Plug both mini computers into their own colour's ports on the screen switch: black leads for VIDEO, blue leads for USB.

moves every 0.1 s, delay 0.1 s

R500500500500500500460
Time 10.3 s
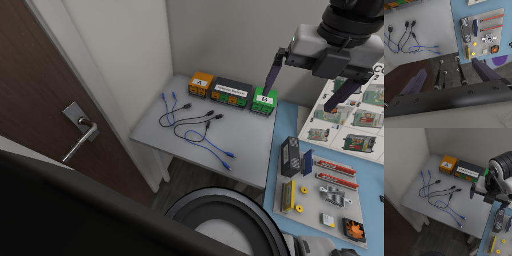C555 R549564311499600500592501461110e583540234

R497506504500502500460
R494515510500504500460
R491523514500508499500
R490529516499514498460
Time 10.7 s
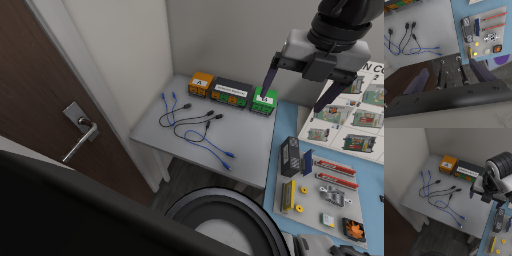C555 R547570314500600500590500455084e583540237

R490529516499518498460e496489511
R491526513500519498460
R493523510500519499465e500499511
R494522508499518499500e505509516
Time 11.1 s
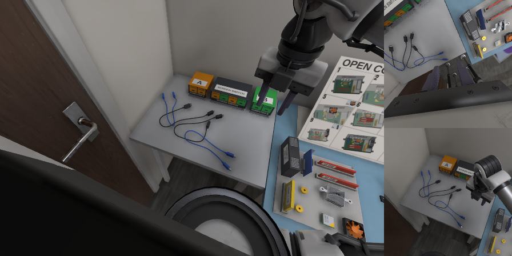C555 R543581320502600498574497433027e583537242

R495521508499518499500e504507515
R495519507499519499500e504510516
R496518506499519498500e504510515
R496518506498519499500
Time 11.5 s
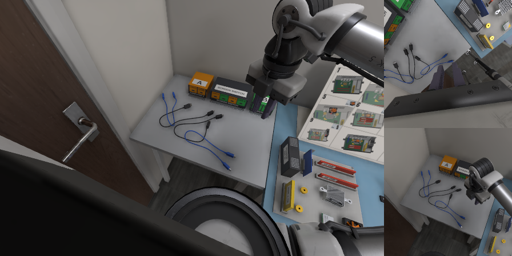C555 R541590323503600495552494415021e585541249

R496517506498519499500
R496517505499519499500e502508512
R496517505499519499500e505515513
R496517505498519500500
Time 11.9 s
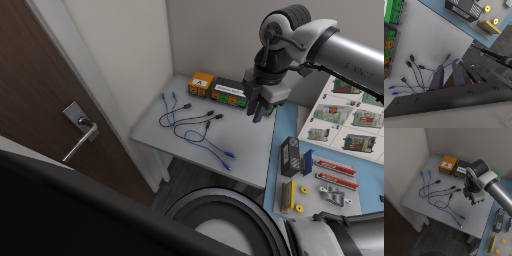C555 R540597326503600491526491404021e585543254

R496516504498519500500
R496516504498519499500
R497516504498519500500e502507509
R497516504498519500500e505518511
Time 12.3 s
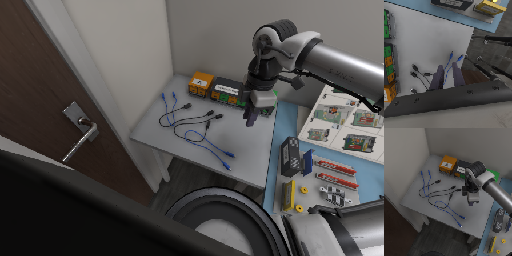C555 R538604328500599487498487401021e585545258

R497516504499519500500e504515508
R496515504499518500500
R496515504498518501500
R496515504498518501500
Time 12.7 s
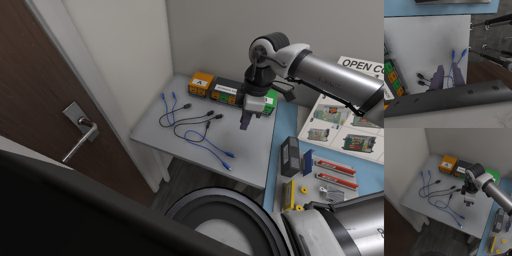C555 R537611329495599485471484406021e587549261

R497513504499516501500
R497509503499512500500
R498505502500507500500
hold
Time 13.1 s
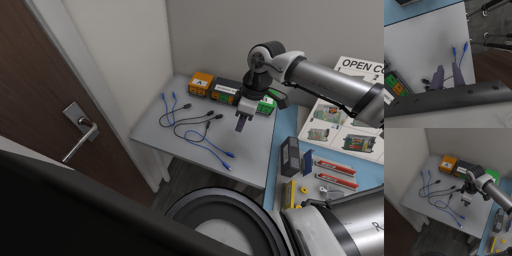C555 R535615331492598484454482413021e586550262

hold
hold
R499507494
R498514487
